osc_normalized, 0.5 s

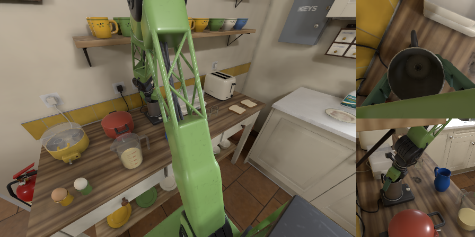R 772 -176 100, 27 -32 -91, -76 -65 0, 90. Camera 11 145 591, 65 -45 -61, -57 -82 0

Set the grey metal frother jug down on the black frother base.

[0.002, -0.001, -0.011, 0.000, 0.000, 0.000, -0.95]
